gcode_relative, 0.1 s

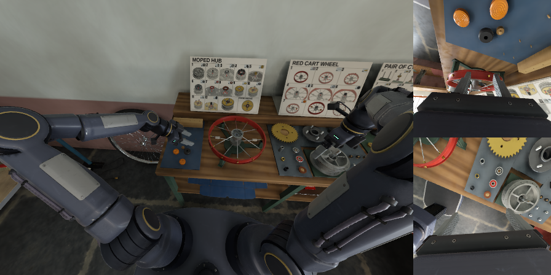R 388 -422 217, 0 0 -100, 50 -86 0, 110. L 470 128 115, 24 -63 -74, 93 36 0, 51. Base. Head 5 52. Camera 47 7 678, 61 5 -79, 9 -100 0

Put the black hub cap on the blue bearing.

T2 G91 G1 X-2.3 Y6.4 Z-12.8
